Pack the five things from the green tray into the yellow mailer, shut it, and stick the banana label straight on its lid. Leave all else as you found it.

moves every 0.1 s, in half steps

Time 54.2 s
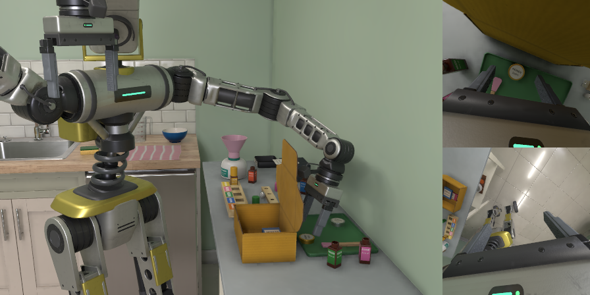C515 R437525447500600500436500423110e367486448 L556624520467594492478500598084e539552584

hold
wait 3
L500500500500500500471
hold
hold
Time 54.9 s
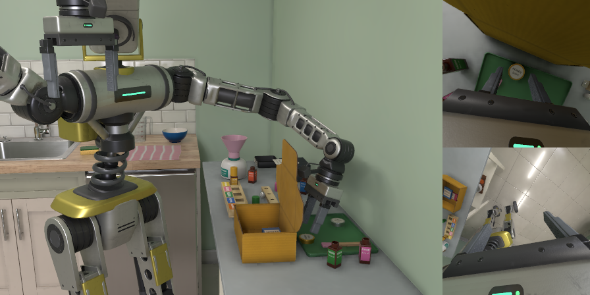C515 R437525447500600500436500423110e367486448 L556624520467594492478500598055e539552584

hold
L500506500
L499518503
L499526503
L496528502
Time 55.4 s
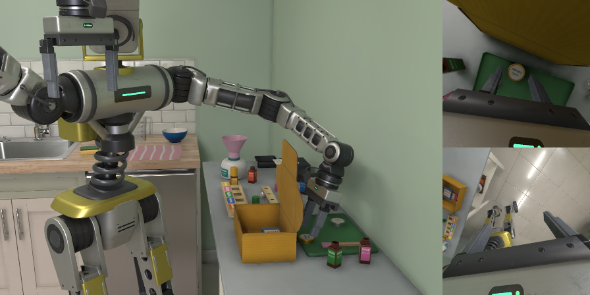C515 R437525447500600500436500423110e367486448 L556627520467594492478500597055e539553583

L496526500
L496524500
L496516500
L498508501
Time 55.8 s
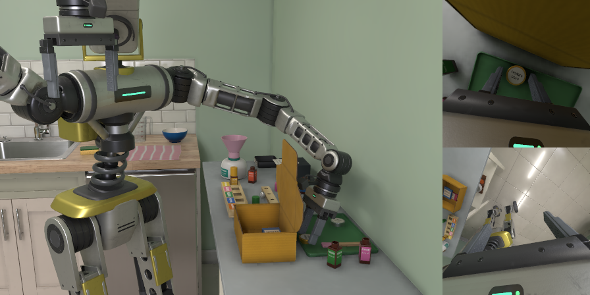C515 R437525447500600500436500423110e367486448 L554632520467594492478500597055e538556583

hold
hold
hold
L500498500500500500481
hold
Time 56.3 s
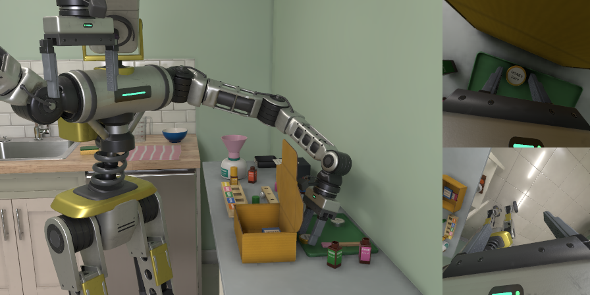C515 R437525447500600500436500423110e367486448 L554632520467594492478500598044e538556582

hold
hold
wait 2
L504480500
L511456504500498500500
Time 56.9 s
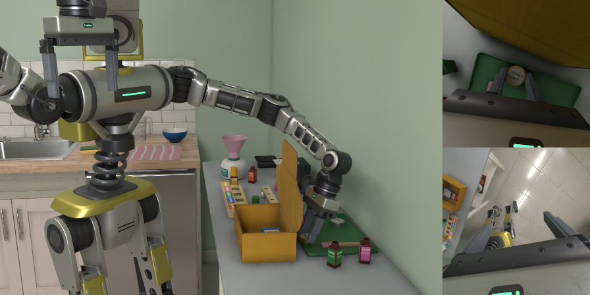C515 R437525447500600500436500423110e367486448 L555631520467594492478500597040e538555583

L514434520500490500500
L515422537500478500500e504458557
L513414551500470500500e500452572
L507412558501464502500
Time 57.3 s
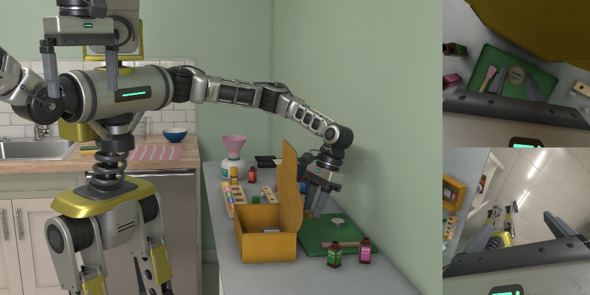C515 R437525447500600500436500423110e367486448 L558617526468594488467501594040e539547594

L499412560501458502500
L493414561500456500500
L478416558500454500500
L462420555501450502500
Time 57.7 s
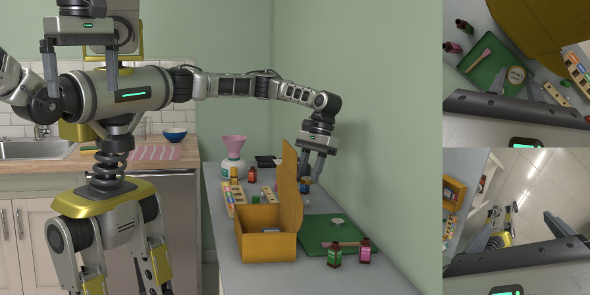C515 R437525447500600500436500423110e367486448 L556595541475594478435501576040e533539614

L444426546499448503500
L430434534499446503500
L415448517501444502500
L407462494500442500500
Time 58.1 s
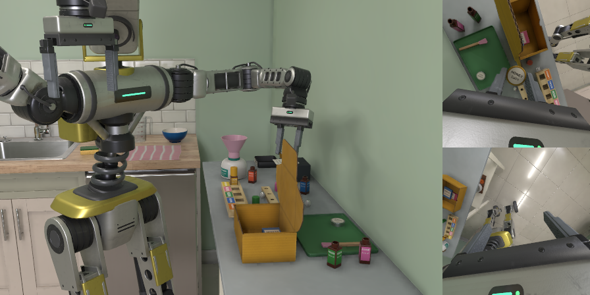C515 R437525447500600500436500423110e367486448 L541581548486594469410500544040e522536631

L411480464498442501500
L420498440499442503500
L437520421499444503500
L457538412499448503500e566504414
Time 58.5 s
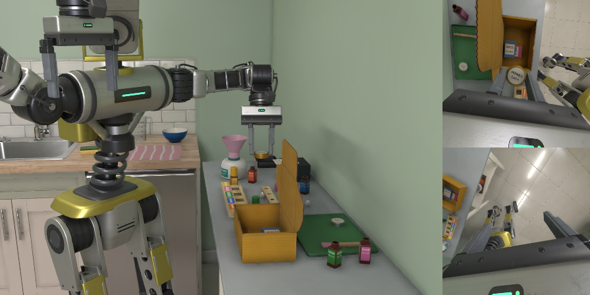C515 R437525447500600500436500423110e367486448 L524580537500594466400501502040e525536627

L474554411498456501500e563506398
L486564416500464500500
L495576423500470500500
L503584430498474501500
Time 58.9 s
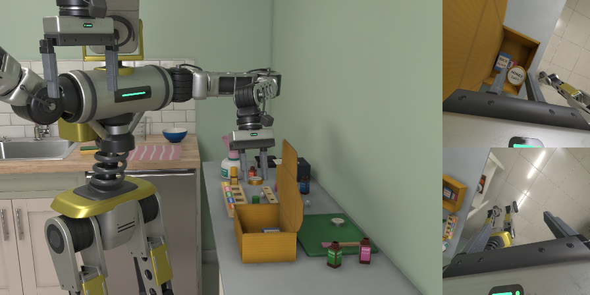C515 R437525447500600500436500423110e367486448 L520594518509594468403500474040e537540605

L509592439498476501500
L513596448500480500500
L515600456500484500500
L515598460500488500500
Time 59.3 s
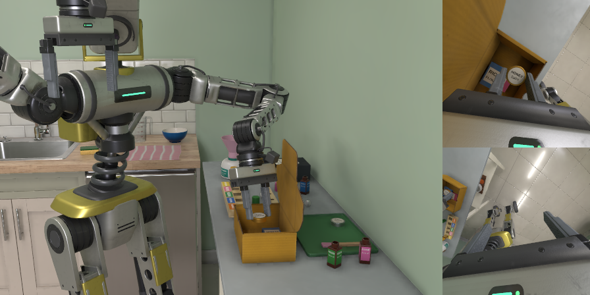C515 R437525447500600500436500423110e367486448 L522614506513594469408500460040e539550590

L512586474500492500500e494538463
L511570486500494500500
L506552495
L502538499
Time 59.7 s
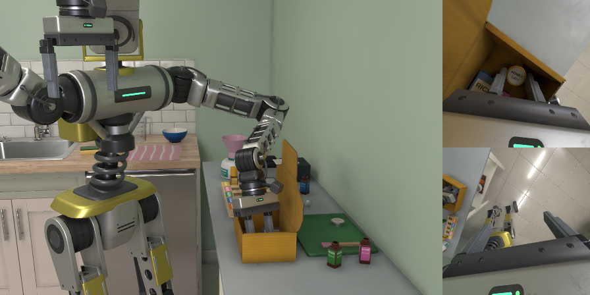C515 R437525447500600500436500423110e367486448 L524630502515594469410500456040e538558584

L503520501
hold
L501500502
hold
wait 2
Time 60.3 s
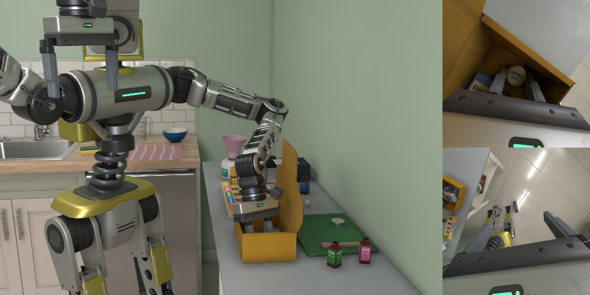C515 R437525447500600500436500423110e367486448 L524632502515594469410500456040e537559584

L500500500500500500510
hold
hold
hold
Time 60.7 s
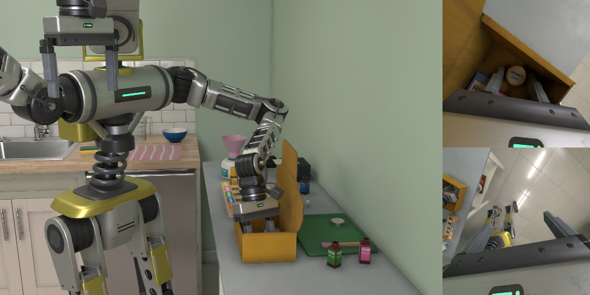C515 R437525447500600500436500423110e367486448 L524632502515594469410500456050e537559584

L500490500
L500472500
L500448504500494500500
L499426512500488500500
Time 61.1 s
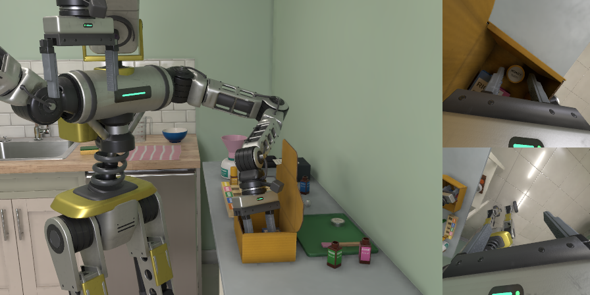C515 R437525447500600500436500423110e367486448 L524626502515594469411500455050e538557585

L498410519500482500500e509458516
L497402523500480500500
L498400525500478500500
L501400526502476499500
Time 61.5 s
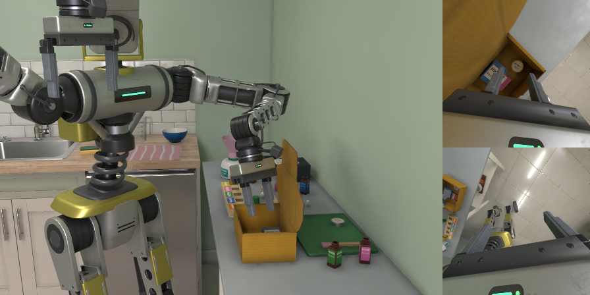C515 R437525447500600500436500423110e367486448 L523605507520594472418500442050e539548589

L503400525502478499500
L505400526500480500500e503450516
L510400526500482500500
L516400526500484500500
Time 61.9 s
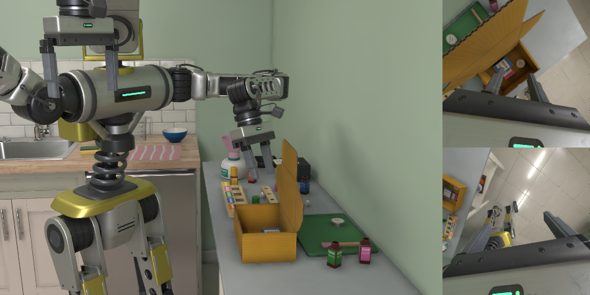C515 R437525447500600500436500423110e367486448 L525583513524594475428500430050e540537592

L525402526501488502500
L535406528
L552422531500498500500
L571446535
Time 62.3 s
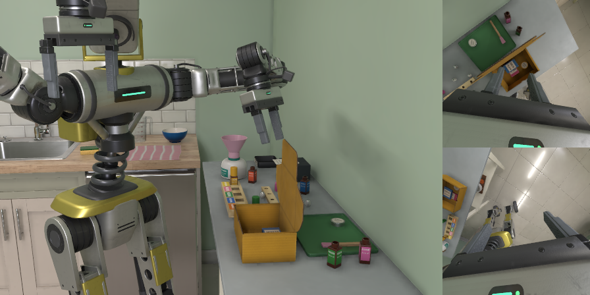C515 R437525447500600500436500423110e367486448 L532563519525594477432500426050e539530599

L586478538
L590512538502498499500
L587538537502496499500
L581556537500496500500
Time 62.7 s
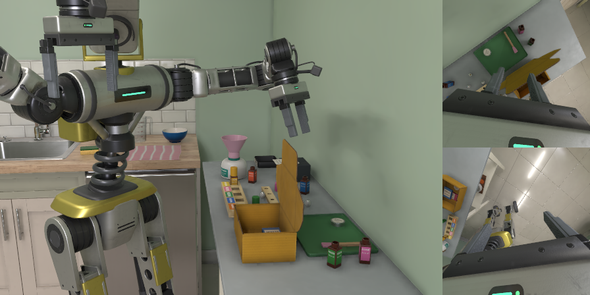C515 R437525447500600500436500423110e367486448 L549562526525594477433500426050e535533609

L572568537500494500500e483518539
L564574534499494498500e486514531
L557578533499494498500
L551584534500492500500
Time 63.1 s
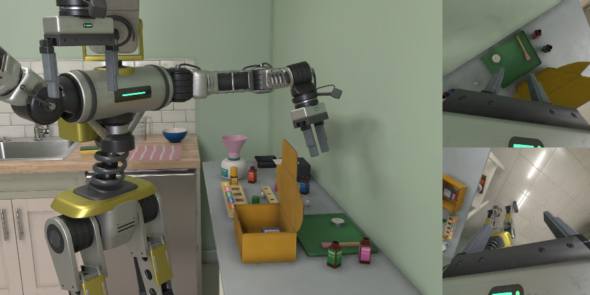C515 R437525447500600500436500423110e367486448 L566580535526594478437500423050e532537616

L546590532500492500500
L540592530499492498500
L536594530499492498500
L531594530500492500500
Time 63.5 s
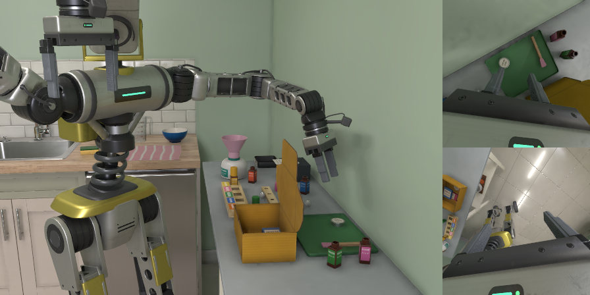C515 R437525447500600500436500423110e367486448 L575600542528594480441500419050e531541619

L528594527502492499500
L526592523500492500500
L521580517500494500500e505518487
L513558509499496498500e504512489
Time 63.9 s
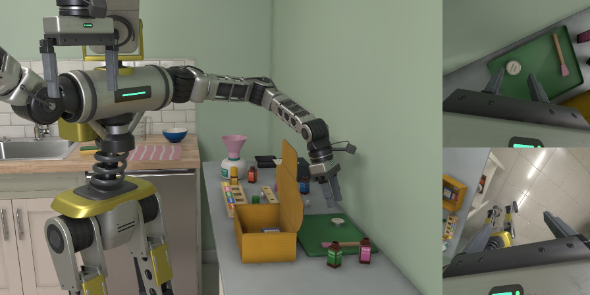C515 R437525447500600500436500423110e367486448 L581620547528594482446500416050e531546617

L506532504e503508492
L501514502e501502497
hold
hold
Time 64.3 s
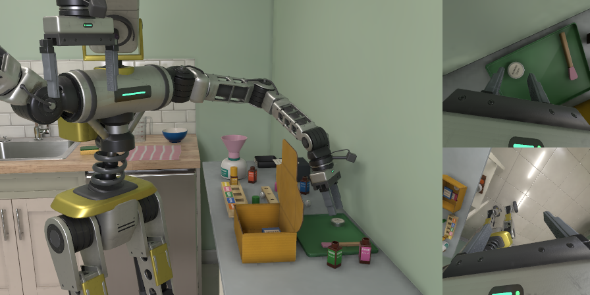C515 R437525447500600500436500423110e367486448 L582624548529594482447500415050e531547616

L500498500
hold
L500498500
L500498500
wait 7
L500502500
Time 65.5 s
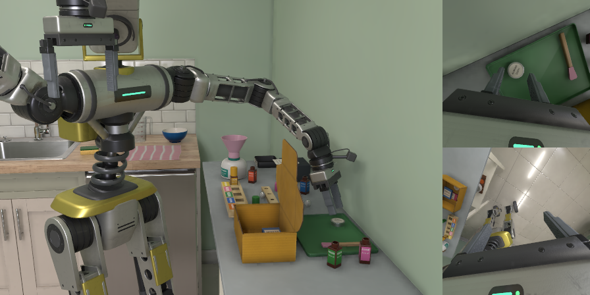C515 R437525447500600500436500423110e367486448 L582624548529594482447500415050e531547616

hold
hold
hold
L500512500500500500504
L501522497
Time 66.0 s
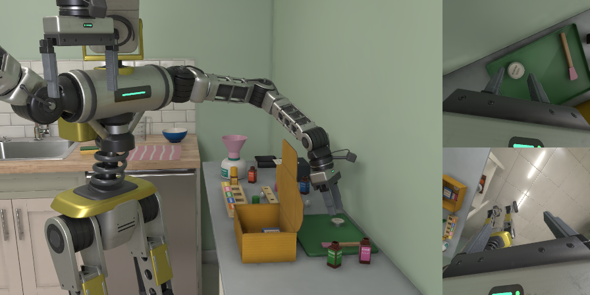C515 R437525447500600500436500423110e367486448 L582625548529594482447500415050e531547616

L503528497
L505528497
L505526497
L504520498
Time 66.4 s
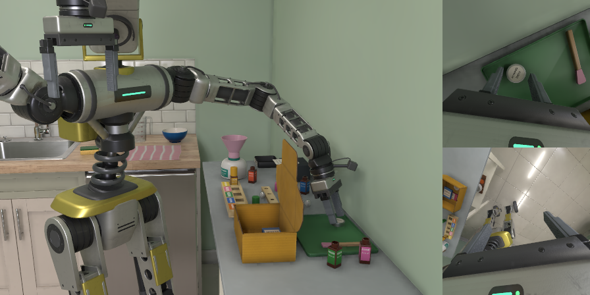C515 R437525447500600500436500423110e367486448 L583631547529594482447500415054e532550613

L502512499
hold
hold
hold
L500498500500500500482
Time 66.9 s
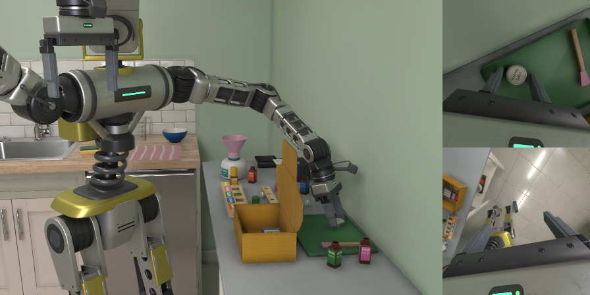C515 R437525447500600500436500423110e367486448 L583633547529594482447500415054e532550613

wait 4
L500500500500500500495
hold
hold
L495480503
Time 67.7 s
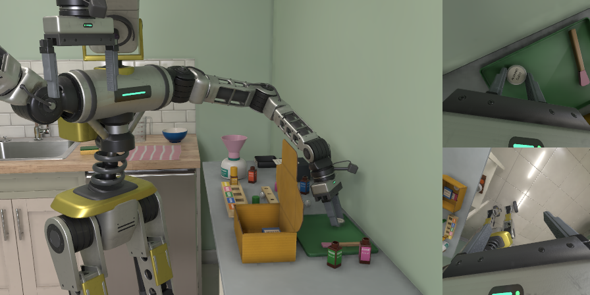C515 R437525447500600500436500423110e367486448 L583632547529594482447500415040e532550613

L490458502
L484434499
L477420493
L474408486
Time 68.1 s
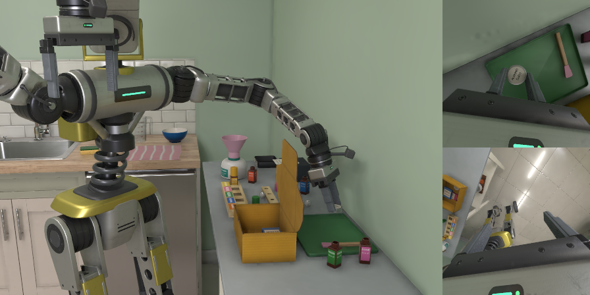C515 R437525447500600500436500423110e367486448 L579619547529594482447500415040e531546617

L469404481
L464402479501498502500
L461404478
L460406476500498500500e504476498
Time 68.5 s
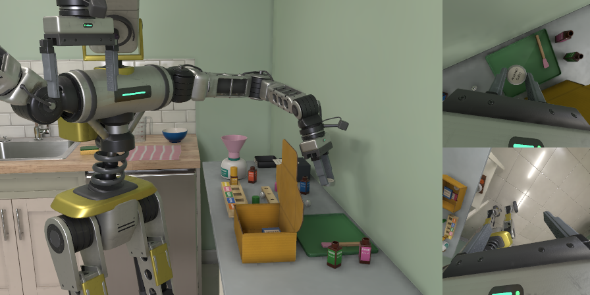C515 R437525447500600500436500423110e367486448 L572598542529594482448500415040e530541619

L456408476500498500500e506472495
L452410478500498500500e508476488
L448412478500496500500
L443414478500496500500
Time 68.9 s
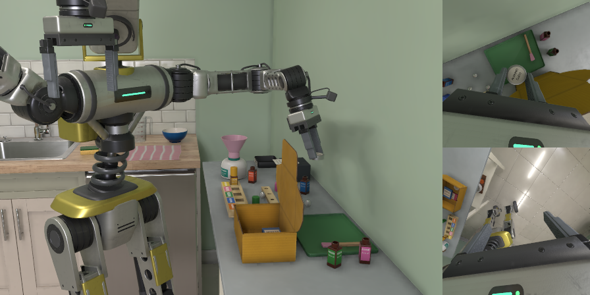C515 R437525447500600500436500423110e367486448 L561578537530594482449500414040e532536617

L437418478501496502500
L428426478501496502500
L421440477500494500500
L414468476500494500500
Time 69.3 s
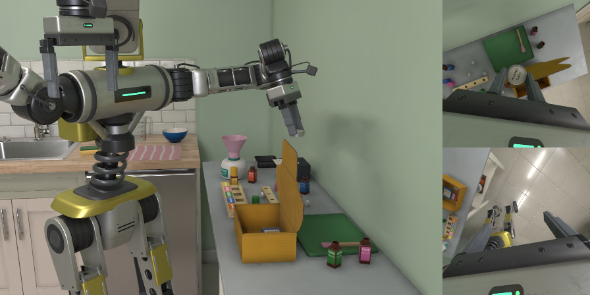C515 R437525447500600500436500423110e367486448 L548563533530594484452500412040e535531610

L412502477500496500500
L426544479500496500500
L445578481501496502500
L466598485499496503500e506532480
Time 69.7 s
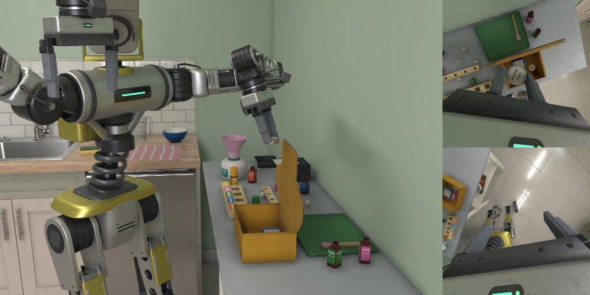C515 R437525447500600500436500423110e367486448 L531567528531594485455501411040e538533602

Re502500499 L483604488498494501500e504534489
L495604489498494501500
L502604490500494500500
L509604491500492500500
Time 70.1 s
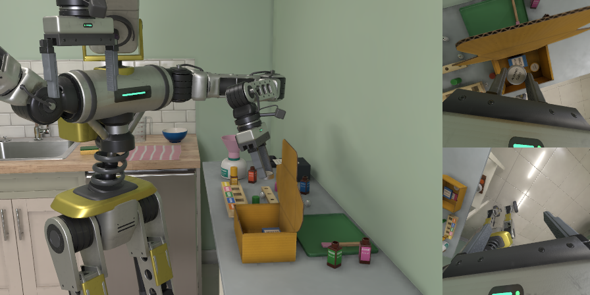C515 R437525447500600500436500423110e367486448 L528592525531594487460500408040e538541599

L516604492500492500500
L519602493500492500500
L516598492498492501500e496534486
L513582494497494499500
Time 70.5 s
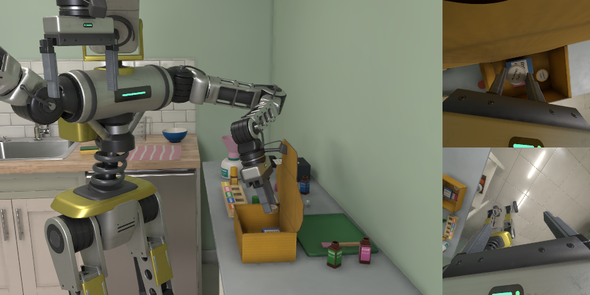C515 R437525447500600500436500423110e367486448 L531615524532594489466500406040e538551597

L508562498
L504546500500498500500
L502532499
L500518500
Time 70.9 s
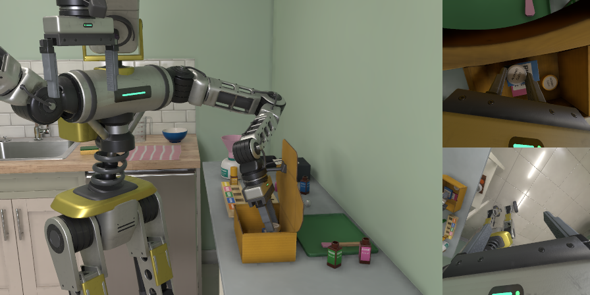C515 R437525447500600500436500423110e367486448 L533626523532594489468500405040e537555595

hold
hold
hold
L500500500500500500511
hold
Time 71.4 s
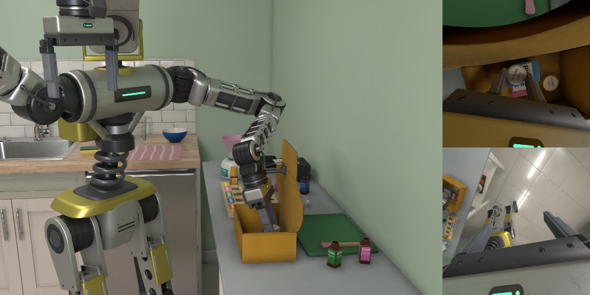C515 R437525447500600500436500423110e367486448 L533627524533594489468500405044e537556596

hold
hold
L499490498
L498470496
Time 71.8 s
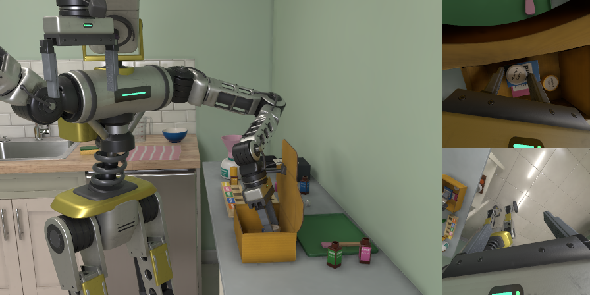C515 R437525447500600500436500423110e367486448 L532626523533594489468500405051e537556595

L499448483501498502500
L496434458501494502500
L493426437502492504500e514478434
L494424426501488506500e511472420
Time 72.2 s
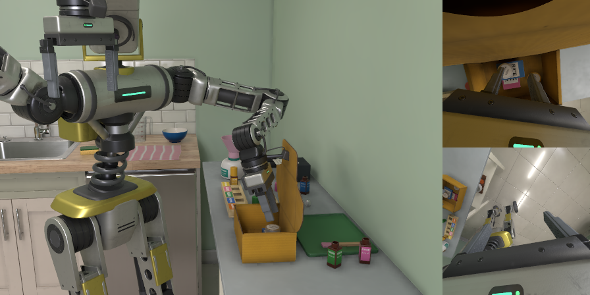C515 R437525447500600500436500423110e367486448 L532613515531595491471500404051e539552588

L494426421501486506500
L497428418501486506500
L504426419501486506500
L511426420501484506500
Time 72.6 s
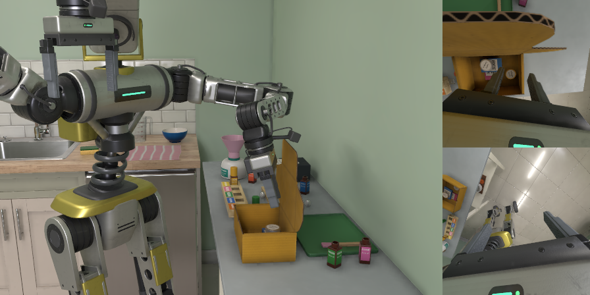C515 R437525447500600500436500423110e367486448 L531596498527596494482499402051e539546569

L523428426502480508500
L540432433501476511500
L563448451501476511500
L588472475501476511500e491474471
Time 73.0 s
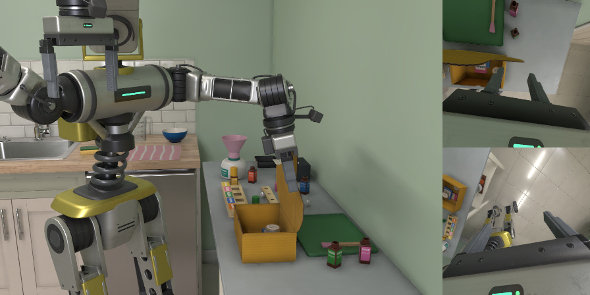C515 R437525447500600500436500423110e367486448 L540582483520598500498500400051e536539554

L600502502500478509500
L598528525501482506500
L591550540500488504500
L583560546499492503500
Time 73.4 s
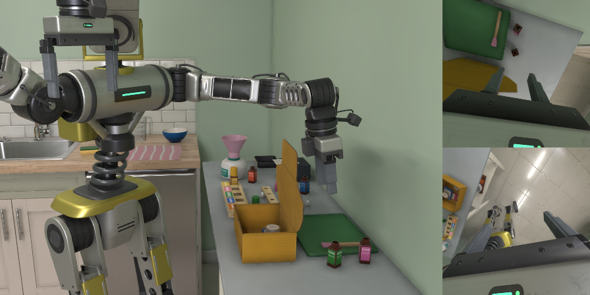C515 R437525447500600500436500423110e367486448 L560587487514599503512501401051e536540555

L574568552500496500500
L565572556
L556576560499502498500
L546580562499504498500e507526549
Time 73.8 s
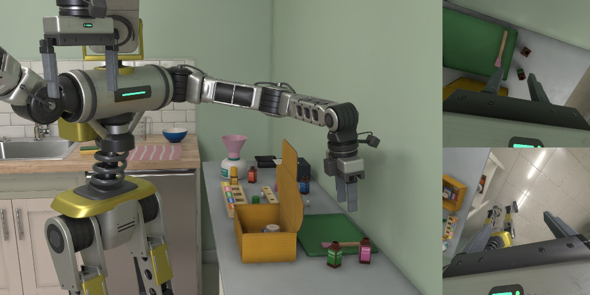C515 R437525447500600500436500423110e367486448 L575602499513599503513501401051e538547563

L535582561500508496500
L527582558499510494500
L517574547500508496500
L509558529499506498500
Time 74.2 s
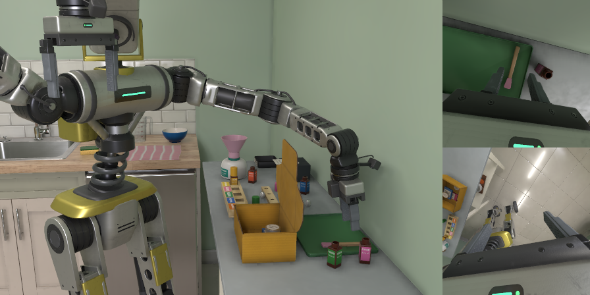C515 R437525447500600500436500423110e367486448 L581620511517599502507500400051e538553573

L504536514499504498500
hold
L500502500
hold
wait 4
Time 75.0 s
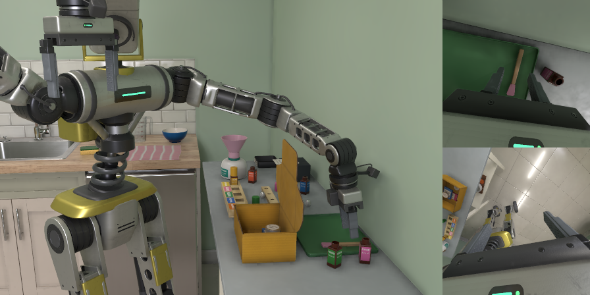C515 R437525447500600500436500423110e367486448 L582625513518598501506500400051e538555574

L500500500500500500473
hold
hold
hold
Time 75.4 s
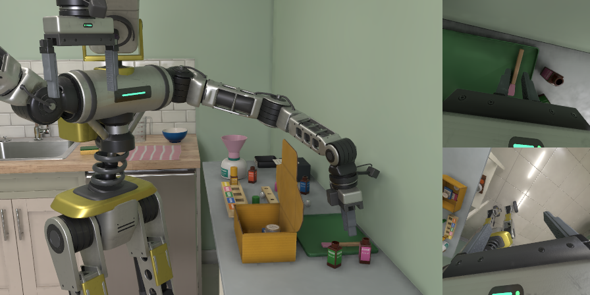C515 R437525447500600500436500423110e367486448 L582625513518598501505500400024e538555574

L497506499
L492516497500502500500
L492524497
L495528498500502500500
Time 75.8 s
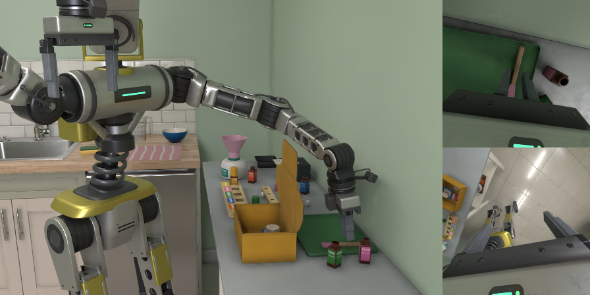C515 R437525447500600500436500423110e367486448 L580628513517598501505500400024e538557574

L499528498500502500500
L500524500
L501518502
hold
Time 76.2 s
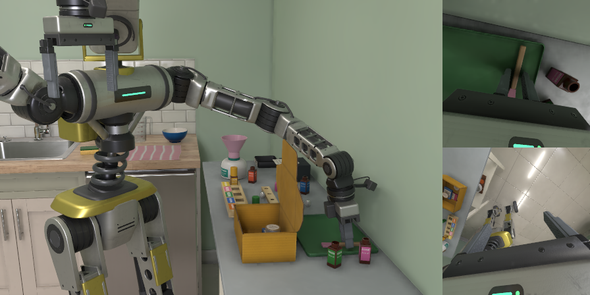C515 R437525447500600500436500423110e367486448 L580633513517598501504500400024e537559573

hold
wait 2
L502500499500500500477
hold
hold
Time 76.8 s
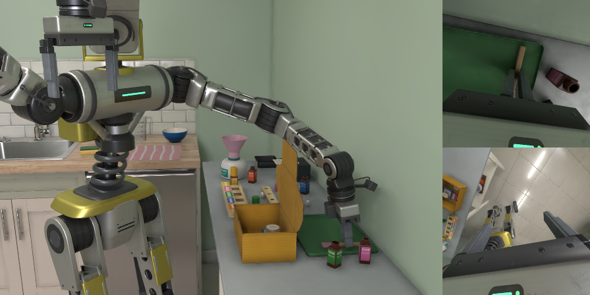C515 R437525447500600500436500423110e367486448 L581633513517598501504500400010e537559572

hold
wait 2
L496478500
L496456500
L497432499500506500500
